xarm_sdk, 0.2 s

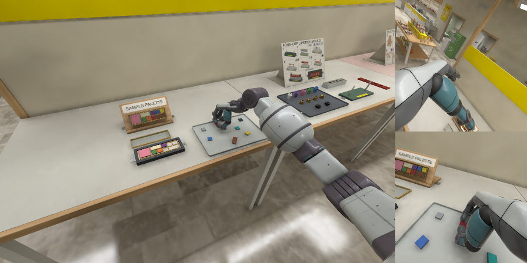R 816 -398 13, 0 35 -94, 100 0 0, 6, tips 24 37 133, 27 73 135, 9 54 88. L 621 100 580, 76 -48 -44, -53 -85 0, 119, tips 21 14 152, 30 -130 154, 6 -130 154. Head -23 40. Camera 210 -33 565, 70 -30 -65, -39 -92 0
right.set_servo_cartesian([816.3, -398.4, 12.7, 180.0, -20.2, 90.3])
right.set_gripper_position(42)
right.move_thumb(24.4, 37.3, 133.5)
right.move_index(27.0, 72.8, 135.3)
right.move_middle(8.9, 54.3, 88.5)
left.set_servo_cartesian([620.8, 99.5, 580.3, 179.7, -64.2, -31.7])
left.set_gripper_position(850)
left.move_thumb(21.4, 13.5, 151.9)
left.move_index(29.9, -129.6, 153.6)
left.move_middle(5.8, -130.1, 154.5)
head.move(-22.8, 40.2)

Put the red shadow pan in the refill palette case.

right.set_servo_cartesian([814.3, -389.1, 34.4, 178.9, -20.1, 90.7])
right.set_gripper_position(0)
right.move_thumb(25.2, 44.3, 131.4)
right.move_index(27.8, 66.8, 133.4)
right.move_middle(8.9, 54.3, 84.5)
left.set_servo_cartesian([620.5, 99.7, 580.4, 179.7, -64.2, -31.7])
left.move_thumb(21.3, 13.5, 151.9)
left.move_index(29.9, -129.5, 153.6)
